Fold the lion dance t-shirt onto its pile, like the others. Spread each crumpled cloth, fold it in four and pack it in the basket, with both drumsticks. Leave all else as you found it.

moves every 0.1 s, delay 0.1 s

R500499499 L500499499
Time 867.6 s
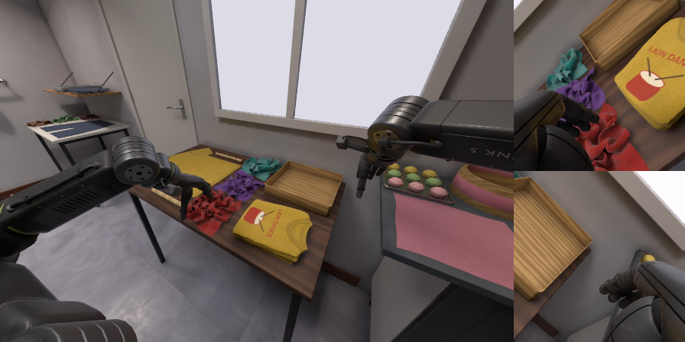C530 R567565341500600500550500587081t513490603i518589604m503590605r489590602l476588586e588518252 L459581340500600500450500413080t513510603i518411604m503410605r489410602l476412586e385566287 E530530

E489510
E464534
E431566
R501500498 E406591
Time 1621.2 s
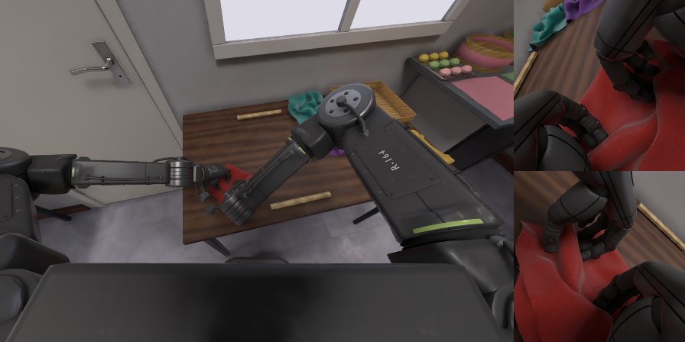C558 R484642309500600501496499600039t513516604i518565605m503569605r490562602l477563592e543558311 L468642322500600501431501428031t513480604i518438605m504435605r490441602l477439592e387565283 E500558

hold
L499502498
R501502498t500499500m500498500r500499500l500499500 Lt500502501
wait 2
R501501498
hold
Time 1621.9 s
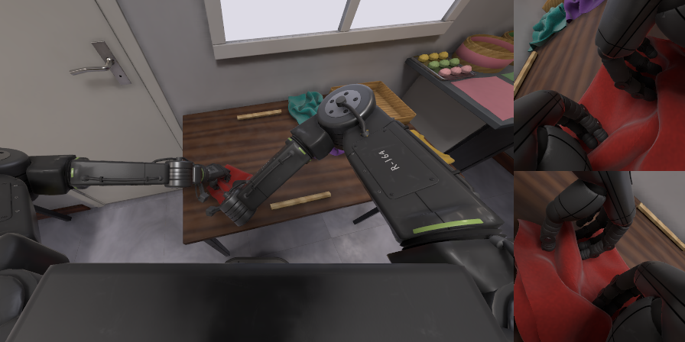C558 R484642308500600501496499600037t513516604i518565605m503568605r490561603l477562592e543558311 L467642322500600501431501427031t513481604i518438605m504435605r490442602l477440592e387565283 E500558

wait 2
R501498498 L500499498
R501494498e498493500 L500496498
R501490498e500488501 L500492498
R501486499i500499500r500499500e500485501 L501489499
R501485499e500484501 L501487499r500501500
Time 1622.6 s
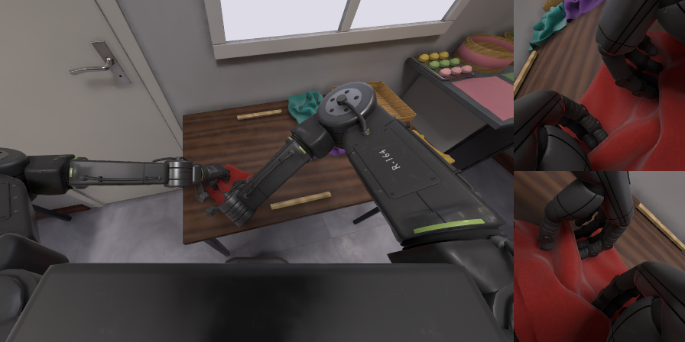C558 R485641308500600501496499600038t513515604i518564605m503567605r490560603l477562592e543556311 L467641321500600501431500427032t513482604i518438605m504436605r490442602l477440592e387564282 E500558

R501485499t500494500i500506500m500503500r500510500l500510500e500484501 L501487499t500506500i500494500m500496500r500491500l500490500
R503486498t500488500i500512500m500509500r500511500l501513500 L501489499t500512500i500489500m500490500r500484500l500484500
R506486496500499500500t500488500i500512500m500510500r500515500l501512499 L501491498t500514500i500486500m500488500r500485500l500486499
R509488493m500507500 L500494496500501500500r500489500
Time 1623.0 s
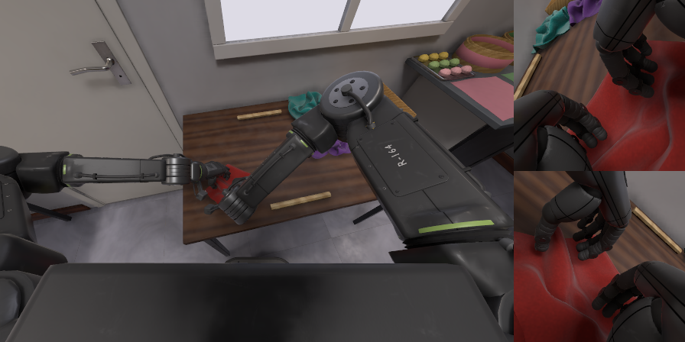C558 R485637308500600501496499600042t513513604i518567605m503568605r490565603l476567592e542552311 L467638321500600501431501427038t513485605i518435605m504434605r489438603l477435592e386562282 E500558

R512489491500498501500e509487501 L499495493501502500500l500497499
R514491489500498501500l500501500e509488501 L499497490501503499500
R516493489499497500500e508487500 L498498487501504499500t500501500
R516495489499497500500 L498499487501504499500
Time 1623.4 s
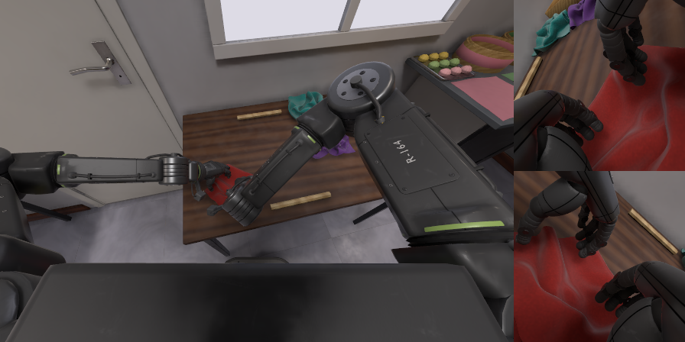C558 R487633305500600501494499600062t513502604i518577605m503577605r490577603l477576591e545548311 L467636320500600501430501428061t513497605i518423605m504424605r489424603l477424591e385561281 E500558

R514497490l499502499 L498499488501503499500
R510498493 L500499491501502499500
R506498496500499500500
R503499498l500499501
